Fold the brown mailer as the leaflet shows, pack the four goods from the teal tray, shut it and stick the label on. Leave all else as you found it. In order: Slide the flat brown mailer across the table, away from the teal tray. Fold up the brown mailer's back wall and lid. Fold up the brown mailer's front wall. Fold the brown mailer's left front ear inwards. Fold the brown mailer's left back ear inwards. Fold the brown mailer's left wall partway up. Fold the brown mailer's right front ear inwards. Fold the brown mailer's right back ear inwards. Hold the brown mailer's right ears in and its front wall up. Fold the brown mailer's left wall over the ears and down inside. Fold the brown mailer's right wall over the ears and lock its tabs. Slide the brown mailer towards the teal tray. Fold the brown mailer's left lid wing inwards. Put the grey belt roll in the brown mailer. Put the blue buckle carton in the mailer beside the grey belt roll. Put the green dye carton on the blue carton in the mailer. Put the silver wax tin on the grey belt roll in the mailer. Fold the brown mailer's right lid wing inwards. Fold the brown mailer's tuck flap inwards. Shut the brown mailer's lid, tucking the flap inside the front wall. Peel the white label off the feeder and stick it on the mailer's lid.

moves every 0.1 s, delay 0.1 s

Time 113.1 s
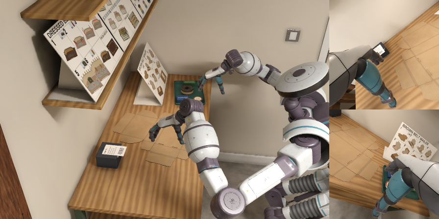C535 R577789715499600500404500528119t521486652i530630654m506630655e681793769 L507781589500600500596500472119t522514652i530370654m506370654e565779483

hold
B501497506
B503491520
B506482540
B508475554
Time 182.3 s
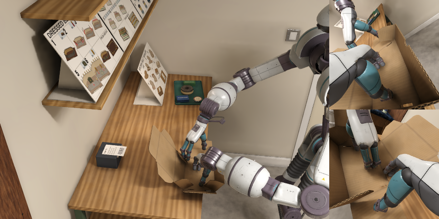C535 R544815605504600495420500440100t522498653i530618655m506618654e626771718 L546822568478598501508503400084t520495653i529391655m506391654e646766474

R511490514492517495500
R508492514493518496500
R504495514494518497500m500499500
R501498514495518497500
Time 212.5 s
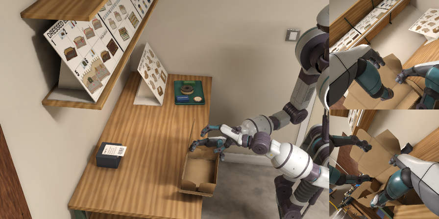C535 R562813592479510403405476518119t532502655i530658632m510660631e702813687 L560788591426566512556571458083t522494653i530390655m506390654e715812540

Rt499505500
Rt499504500
hold
hold
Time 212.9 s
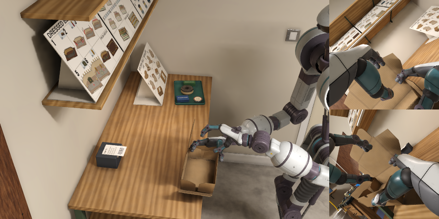C535 R562813592479510403405476518119t531507656i530658632m510660631e702813687 L560788591426566511557571458083t522494653i530390655m506390654e715812542

L499501501
L499501501
L499501501
hold
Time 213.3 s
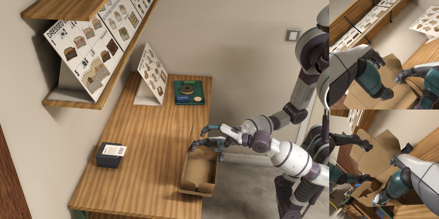C535 R562813592479510403405476518119t530508656i530658632m510660631e702813687 L560788592426566511557571458083t522494653i530390655m506390654e715812542

hold
R499505500
R499506500
hold
hold
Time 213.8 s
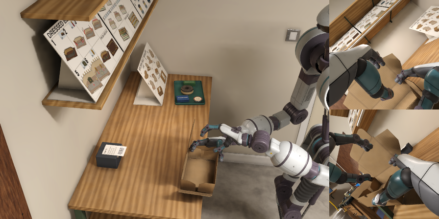C535 R562813592479510403405476518119t530508656i530658632m510661630e702813687 L560788592426566511557571458083t522494653i530390655m506390654e715812542

hold
L489498502e486502496
L479494504e471503490
Rt505501500 L472492505e462503486
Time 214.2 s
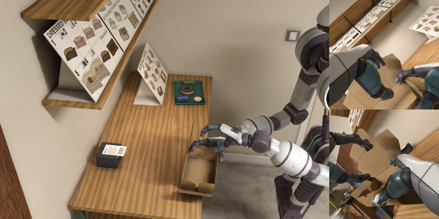C535 R563813592479510403405475518119t530508656i530658632m510661630e702813686 L559788592426566511557571458083t522494653i530390655m506390654e714813542

Rt508502500 L472493505e462501484
Rt509504500 L473495504e464499483
L473496504e465498484
Rt501503501 L473500505e469498491
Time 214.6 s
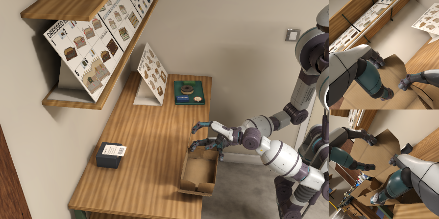C535 R562813592479510403405475518119t537509656i530658632m511661630e702813686 L548785594426566511557571458083t522494653i530390655m506390654e699813536

Rt496503501 L473504505
L473505506m500499501
L473506505
L473506505e474498497
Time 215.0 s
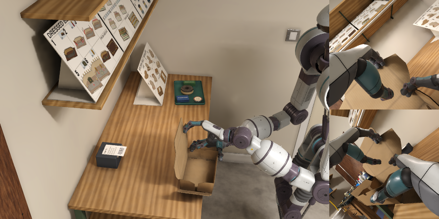C535 R562813592479510403405475518119t536512657i530658632m511662630e702813686 L538785596426566511557571458083t522494653i530390655m506390654e687813535

L474506504e473496490
L482504502e481496491
Le492498496
hold
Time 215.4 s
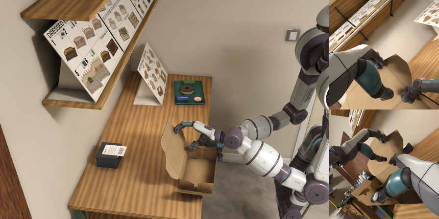C535 R562813592480511403405475517119t535512657i530658632m511663629e701813687 L528788598426566511557571458083t522494653i530390655m506391655e678812533

Lm499498500
hold
L509499495t500503500i500497500m499495500
L527498486t500507500i500492499m500491499
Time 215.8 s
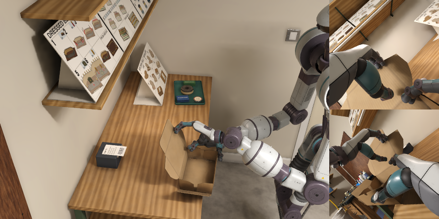C535 R562813592480511403405475517119t535513657i530658632m511663629e701813687 L528787598426566511557571458083t522494653i530390655m506390655e677812533

L541497477t500508500i500492499m500489499
L546496473i500495500m500491499
L542496470m500494500
L535498465501500500500m500501500
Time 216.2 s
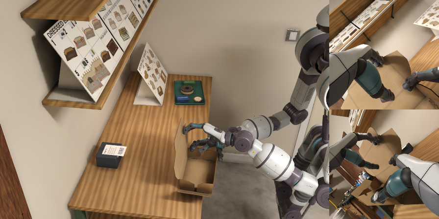C535 R563813592479511403405475518119t535513657i530658632m511661630e702813686 L542786590426566511557571458101t522502653i530382654m505379654e691811524

L527499459501500501500m500504501
L521501453501500501500
L516501449501500502500
L514502447502500502500m500501500
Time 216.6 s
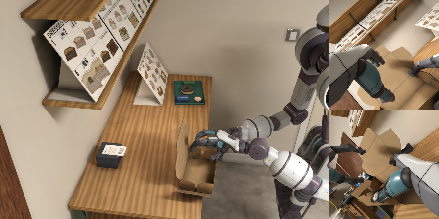C535 R562813592479510403405475518119t535513657i530658632m511661630e702813686 L556785572425565512556572459101t522502653i530382655m505381655e709801503

L513502447
L513503447501499502500
L513503448501499502500
L514505448501499502500
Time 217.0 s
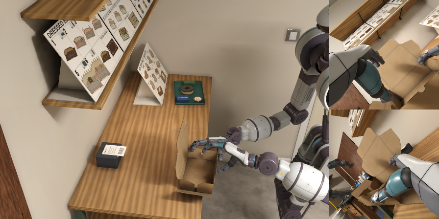C535 R562813592479510403405475518119t535513657i530658632m511661630e702813686 L560785553423563514554574461100t522502653i530382655m505381654e718791488

L513509451502499503500
L512518454503499504500
L512528459504498505500
L512536463505498506500
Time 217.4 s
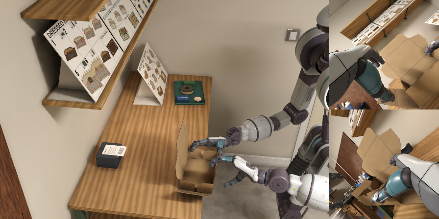C535 R562813592479510403405475518119t535513657i530658632m511661630e702813686 L566788533421559515551578464100t522502653i530382655m505381654e728776476

L512542466505497507500
L511544467506497507500
L510544468506497507500
L508542469505497507500
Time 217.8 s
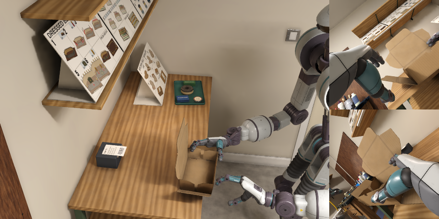C535 R562813592479510403405475518119t535513657i530658632m511661630e702813686 L571803519415550517544585472100t522502653i530382655m505381654e735774477

L501540475504497505500
L491536484503498504500
L480530494502499502500
L471527502
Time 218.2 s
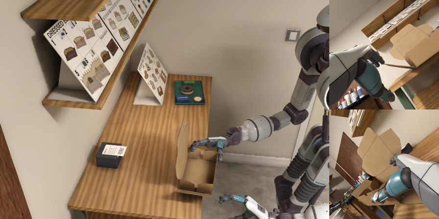C535 R562813592479510403405475518119t535513657i530658632m511661630e702813686 L571818508410541517537590479100t522502653i530382655m505381654e732779480

L473519505
L485510504
L497503501
hold
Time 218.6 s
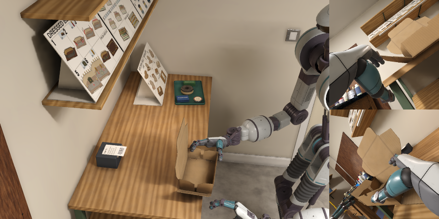C535 R562813592479510403405475518119t535513657i530658632m511661630e702813686 L562826509410540517537591480100t522502653i530382655m505381654e722785483

hold
hold
hold
L499501499
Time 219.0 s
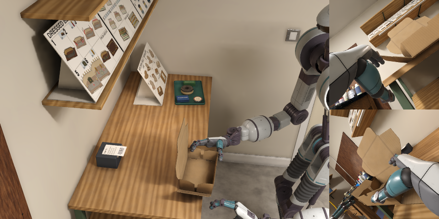C535 R562813592479510403405475518119t535513657i530658632m511661630e702813686 L562826509410541517537591480100t522502653i530382655m505381654e723785483

hold
L499500499
hold
hold
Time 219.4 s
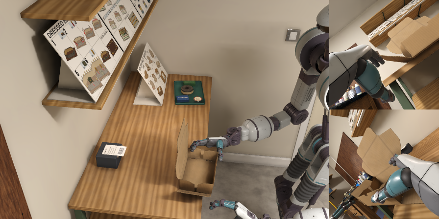C535 R562813592479510403405475518119t535513657i530658632m511661630e702813686 L562826509410541517537591479100t522502653i530382655m505381654e723785483

hold
L487502503502501500500
L475501507502502501500
L472495509499503500500
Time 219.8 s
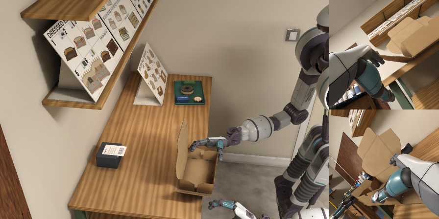C535 R563813592479510403405475518119t535513657i530658632m511661630e702813686 L559826510410540519537591481100t522502653i530382655m505381654e721785483

L479488509495504498500
L488478510491506496500
L494470513487507496500
L496468517485508496500
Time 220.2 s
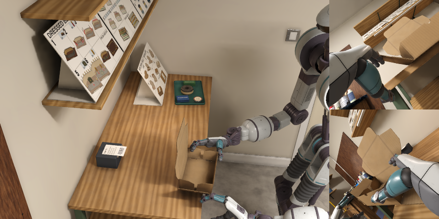C535 R562813592479510403405475518119t535513657i530658632m511661630e702813686 L552820514413544521537588470100t522502653i530382655m505381654e713783478

L494470522485509497500
L491476525485510499500
L488480527486510500500
L487483529486511500500
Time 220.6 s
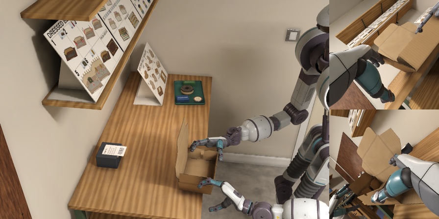C535 R562813592479510403405475518119t535513657i530658632m511661630e702813686 L550809523416551520535578448100t522502653i530382655m505381654e708772466

R499504501 L487485527487511500500
Rt493503500 L492491517492507500500
Rt490505500 L497497507497503500500
Rt488506500
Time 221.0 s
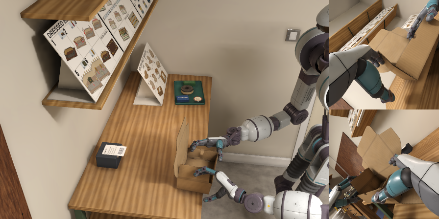C535 R562813592479510403405475518119t531514657i530658632m511661630e702813686 L546804532419554522528569434100t522502653i529382655m505381654e696762458

Rt495505500
Rt504504500
Rt514503500m494499500 L498501501499501500500t500497500i501501500m500501500
L493499506496504500500t500494500i500504500m500505500
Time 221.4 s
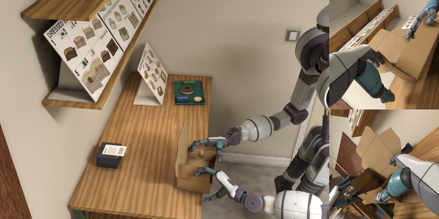C535 R562813592479510403405476518119t527518657i530658632m511661630e702813687 L546804532419554522527569433100t522502653i529382655m505381654e696762457

L487496512493508500500t500491500i500508500m500508500
Rt493503500 L483494516491511501500t499490500i500509500m500510500
Rt492504500 L482495517490512501500t499489500i501509500m500511500
Rt489505500 L484496517490513500500t500489500i501509500m500511500
